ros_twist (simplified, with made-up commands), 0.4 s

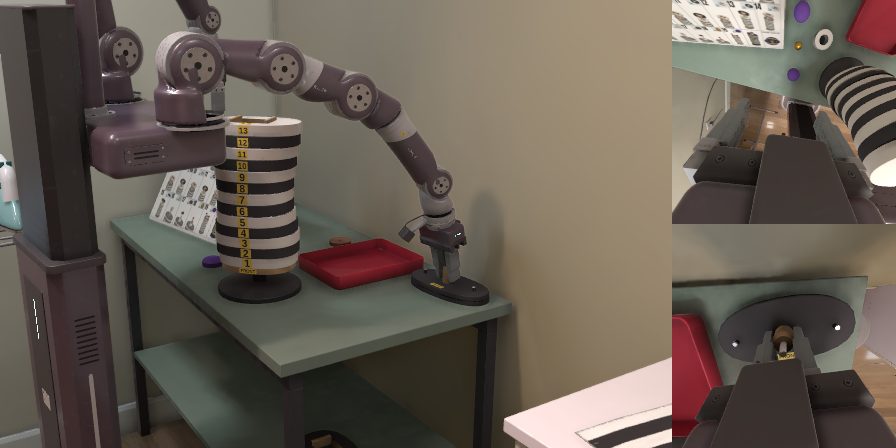R 606 -289 764, 23 0 -97, 4 -100 1, 27. L 301 233 1082, -1 0 -100, 0 -100 0, 94. Base. Camera -551 -1479 1366, 56 78 -28, 81 -59 -1

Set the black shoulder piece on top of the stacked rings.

right_twist: {linear: {x: -0.008, y: 0.009, z: 0.077}, angular: {x: 0.00, y: 0.00, z: 0.02}}
right_gripper: {position: 0.017}
left_twist: {linear: {x: 0.000, y: 0.000, z: 0.000}, angular: {x: 0.00, y: 0.00, z: 0.00}}
left_gripper: {position: 0.094}
cmd_vel: {linear: {x: 0.000, y: 0.000}, angular: {z: 0.000}}
